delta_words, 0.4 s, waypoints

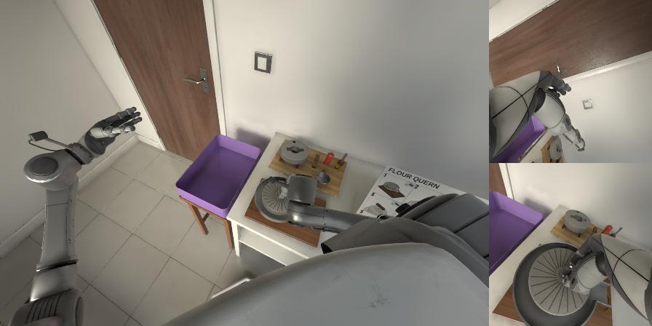R 155 686 376, -24 97 -1, 47 13 87, 7, tips 16 34 133, 18 67 135, 7 48 67, -11 46 60. L -340 369 454, 90 -17 40, 34 -29 -90, 104, tips 9 10 133, 25 -112 135, 7 -113 135, -11 -113 131. Camera 814, 0 79 61, 100 0 0

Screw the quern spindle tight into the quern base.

R left 2 cw 1 open 2t500499500i500501500m500500501r500500500 L right 0
